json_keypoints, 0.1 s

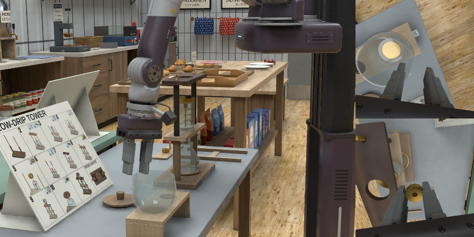R 386 -88 374, 1 -1 -100, 98 -21 1, 29. L 437 468 181, 11 8 -99, 79 59 13, 34. Base. Camera 354 1727 527, -1 -98 -18, -100 1 -1
{"right": {"points": [384.7, -86.9, 494.1, 362.3, -83.0, 373.8, 409.8, -93.3, 374.4]}, "left": {"points": [423.5, 459.1, 299.8, 458.5, 484.3, 184.6, 415.3, 451.9, 177.2]}, "base": [0.0, 0.0, 0.000]}

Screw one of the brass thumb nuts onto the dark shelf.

{"right": {"points": [369.4, -41.0, 519.1, 349.5, -38.1, 399.0, 389.7, -44.1, 399.1]}, "left": {"points": [423.4, 459.1, 299.9, 458.5, 484.2, 184.6, 415.3, 451.9, 177.3]}, "base": [0.0, -0.1, 0.000]}
